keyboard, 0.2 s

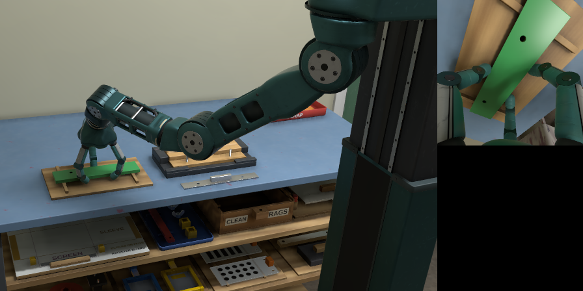R -264 746 1374, -2 100 5, 40 5 -91, 66, tips 0 -43 152, 35 20 152, -35 20 152. Base. Camera 772, 3 43 90, 100 -7 0

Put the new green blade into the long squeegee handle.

> r5 x20 thumb 0 6 -1 index -7 -4 -2 middle 6 -4 -2
